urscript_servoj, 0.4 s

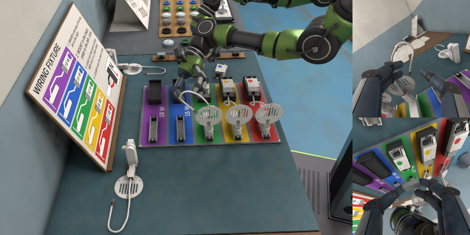R joints -19 14 84 -156 62 23, 542 70 149, -25 56 -79, -97 -15 20, 21, tips 0 -20 145, 12 23 147, -12 13 144. L joints -17 15 68 121 80 -19, 536 304 169, -24 95 -20, 82 8 -57, 32, tips 0 25 145, 12 -24 146, -12 -24 147. Torso joints 743. Base. Camera 334 997 764, 24 -68 -69, -95 -30 -3
servoj([-0.3335, 0.2469, 1.4631, -2.7240, 1.0764, 0.3954]) # right
rq_move(212) # right
set_thumb([0.000, -0.020, 0.145]) # right
set_index([0.012, 0.023, 0.147]) # right
set_middle([-0.012, 0.013, 0.144]) # right
servoj([-0.2923, 0.2602, 1.1935, 2.1036, 1.4030, -0.3235]) # left
rq_move(190) # left
set_thumb([0.000, 0.025, 0.145]) # left
set_index([0.012, -0.024, 0.146]) # left
set_middle([-0.012, -0.024, 0.147]) # left
set_torso([0.743])
set_base([0.000, 0.000, 0.0000])

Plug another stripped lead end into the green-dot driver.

rq_move(243) # right
set_thumb([0.000, -0.013, 0.143]) # right
set_index([0.012, 0.010, 0.143]) # right
servoj([-0.2255, 0.2208, 1.2418, 2.1402, 1.3648, -0.4147]) # left
rq_move(215) # left
set_thumb([0.000, 0.019, 0.145]) # left
set_index([0.012, -0.017, 0.146]) # left
set_middle([-0.012, -0.015, 0.146]) # left
set_base([0.000, 0.000, -0.0001])
